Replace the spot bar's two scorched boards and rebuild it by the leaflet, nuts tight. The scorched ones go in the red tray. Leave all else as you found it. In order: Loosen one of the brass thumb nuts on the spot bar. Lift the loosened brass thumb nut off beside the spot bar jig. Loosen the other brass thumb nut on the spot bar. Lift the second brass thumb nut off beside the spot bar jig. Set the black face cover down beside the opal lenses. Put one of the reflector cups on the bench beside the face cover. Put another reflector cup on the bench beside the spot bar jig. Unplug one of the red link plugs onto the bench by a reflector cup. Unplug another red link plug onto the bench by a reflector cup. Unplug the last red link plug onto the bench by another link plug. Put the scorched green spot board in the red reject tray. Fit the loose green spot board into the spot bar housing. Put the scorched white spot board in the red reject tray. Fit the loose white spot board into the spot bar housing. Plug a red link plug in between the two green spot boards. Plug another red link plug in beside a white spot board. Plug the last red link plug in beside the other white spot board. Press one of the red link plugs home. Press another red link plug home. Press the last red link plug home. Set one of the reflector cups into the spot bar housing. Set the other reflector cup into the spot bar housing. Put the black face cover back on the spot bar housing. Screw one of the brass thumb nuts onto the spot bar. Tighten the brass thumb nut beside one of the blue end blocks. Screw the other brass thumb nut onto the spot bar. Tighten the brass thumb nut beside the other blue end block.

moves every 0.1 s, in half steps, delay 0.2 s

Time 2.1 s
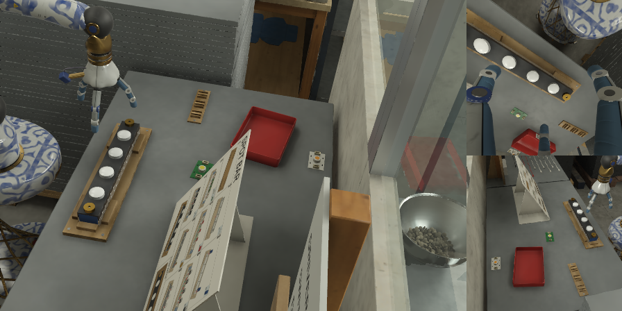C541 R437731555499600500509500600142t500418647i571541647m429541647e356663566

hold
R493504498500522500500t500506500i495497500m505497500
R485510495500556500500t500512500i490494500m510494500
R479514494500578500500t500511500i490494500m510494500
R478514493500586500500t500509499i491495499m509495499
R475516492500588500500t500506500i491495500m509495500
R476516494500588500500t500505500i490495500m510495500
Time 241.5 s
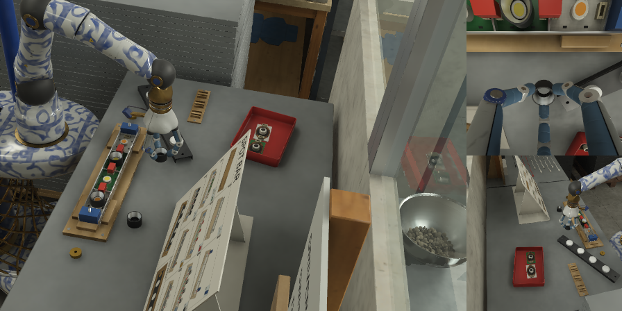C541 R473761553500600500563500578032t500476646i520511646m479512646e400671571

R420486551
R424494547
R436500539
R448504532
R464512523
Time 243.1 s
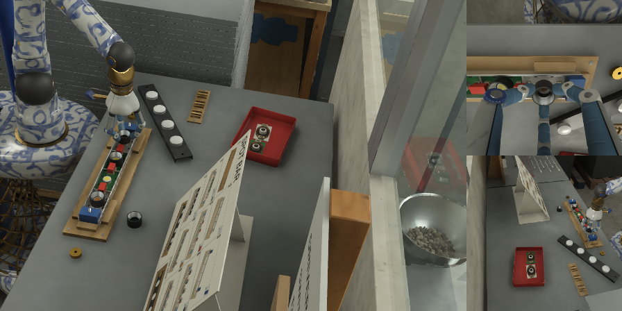C541 R447762569500600500563500578032t500476646i520511646m479512646e384664608

R500510500
R500508500
R500508500
R500508500
R500508500
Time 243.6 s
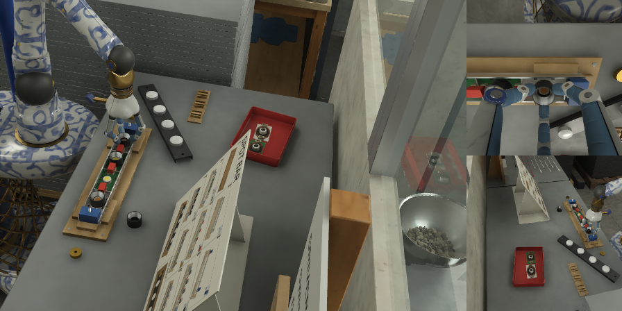C541 R447764569500600500563500578032t500476646i520511646m479512646e385664606

R500508500
hold
R500500500
hold
hold
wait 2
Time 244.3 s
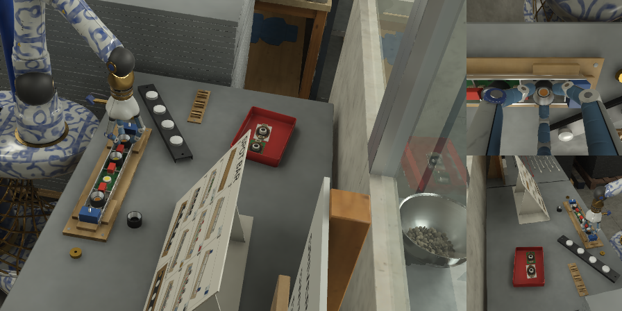C541 R447766569500600500563500578032t500476646i520511646m479512646e385664605

hold
Rt500508497i488494495m511494495
R500498500t500504499i495497498m505497498
Rt500499500i501500500m500500501
Rt500499500m499500500
R502498499t500498500i501501500m499501500
R502494499t500498500i501501500m498501500
R499484498t500496500i503502500m497502500
R500472497t500491500i507504500m494504500
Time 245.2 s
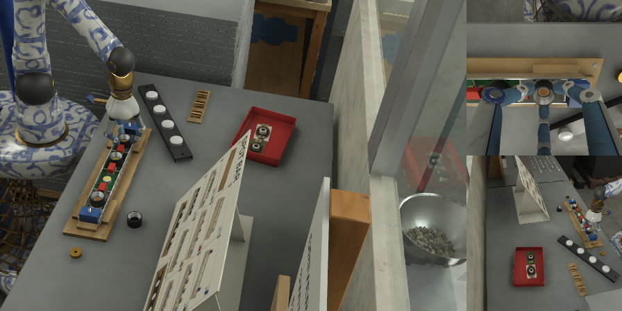C541 R447765569500600500563500578036t500474646i522512646m477513646e385664605

R502470487i507504500m494504500
R506474474t500496500
R511480454i503502500
R513488436
R517496419
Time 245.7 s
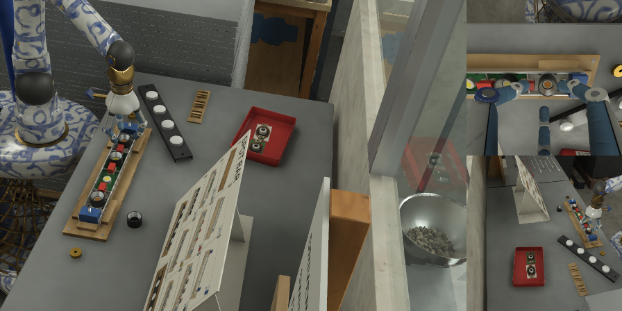C541 R448759566500600500563500578052t500465646i529516646m471517646e385664606

R520500406
R522502402
R523504401
R522506400497500500500
R522506400e517530412
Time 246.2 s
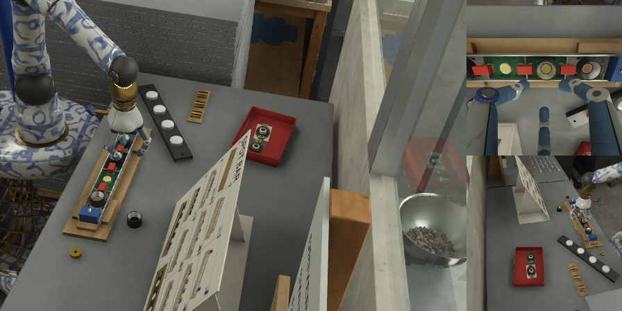C541 R453758544500600501563499578054t500465646i530517646m470517646e389665585

R522504400
R523504401
R521506408
R519508418
R517508430
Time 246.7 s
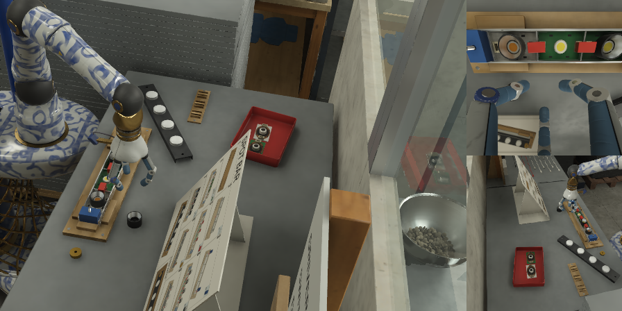C541 R459759517500600501563500578054t500465646i530517646m470517646e395674561

R512510447
R508514467
R506518482
R502512493
hold
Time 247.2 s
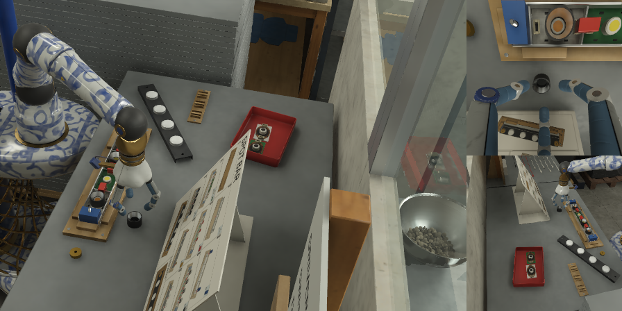C541 R463762500500600501563500578054t500465646i530517646m470517646e400683550

R500500500
hold
R500502500
R500510500
R499522498
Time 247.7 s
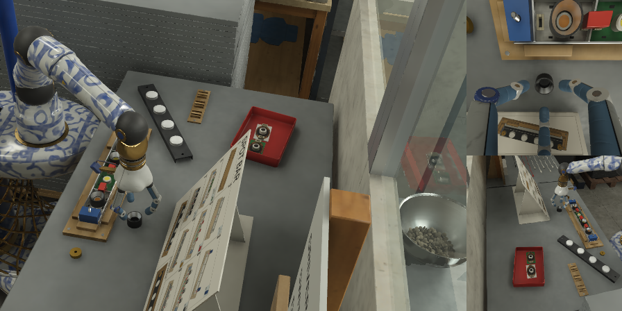C541 R463764499500600500563500578054t500465646i530517646m470517646e401684549

R499528498
R500526500
R501520502
R500514500
R500506500
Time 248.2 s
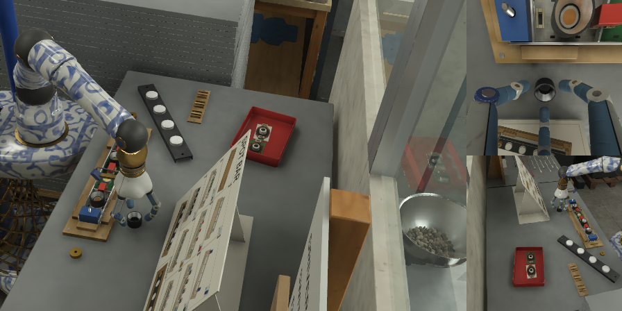C541 R463770499500600500563500578054t500465646i530517646m470517646e401685548

R500502500
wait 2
Rt500501500i498499500m502499500
Rt500507500i493496500m507496500
Rt500511500i490495500m510494500
Rt500511500i490494500m510494500
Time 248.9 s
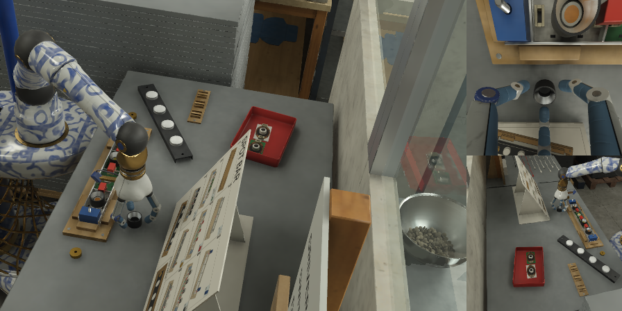C541 R463771499500600500563500578052t500466646i529517646m471517646e401685547

Rt500501500i498499499m502499499
Rt500502498i494497497m506497497
Rt500507497i489494495m511494495
Rt500509497i488493495m512493495
R500496500
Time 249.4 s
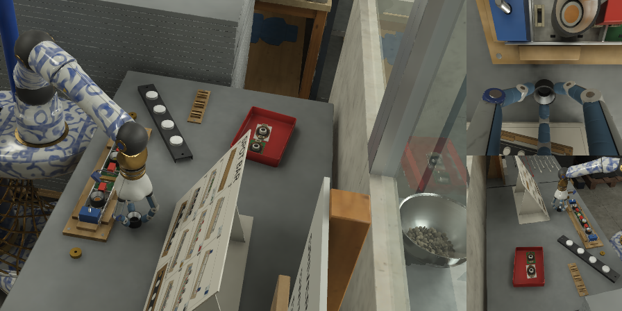C541 R463771499500600500563500578035t500474645i522513646m478512646e401685547

R500486500
R500472500t500508497
R498462504
R494456511
R483458523
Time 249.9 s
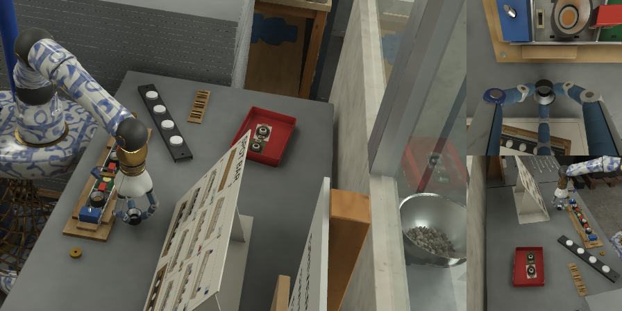C541 R463768499500600500563500578033t500475646i521512645m479511646e401684548

R473464536
R462472554
R454478566
R449486573
R449492573
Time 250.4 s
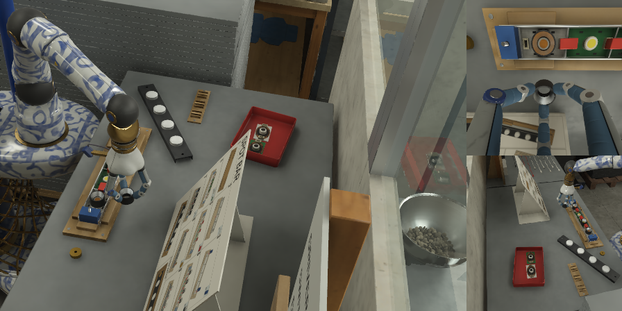C541 R456758509500600499563500578033t500475646i521512645m479511646e396676557

R452496567
R460500558
R470506545
R478512530
R487520516
